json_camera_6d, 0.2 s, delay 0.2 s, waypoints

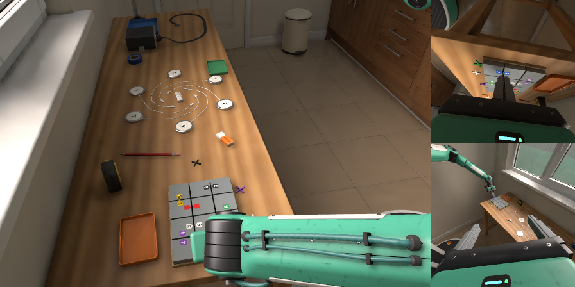R 328 -543 823, -53 81 -25, -85 -50 18, 110. L 12 191 629, -4 27 96, -99 13 -8, 2. Camera 612, -5 -76 -65
{"right": {"position": [0.328, -0.543, 0.823], "rotation": [-0.025, -0.311, -0.950, -0.848, -0.497, 0.185], "gripper": 0.110}, "left": {"position": [0.012, 0.191, 0.629], "rotation": [0.149, 0.955, -0.258, -0.988, 0.132, -0.081], "gripper": 0.002}}

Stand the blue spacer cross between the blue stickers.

{"right": {"position": [0.329, -0.544, 0.823], "rotation": [-0.024, -0.311, -0.950, -0.847, -0.498, 0.184], "gripper": 0.110}, "left": {"position": [0.012, 0.193, 0.636], "rotation": [0.138, 0.957, -0.255, -0.989, 0.122, -0.079], "gripper": 0.000}}
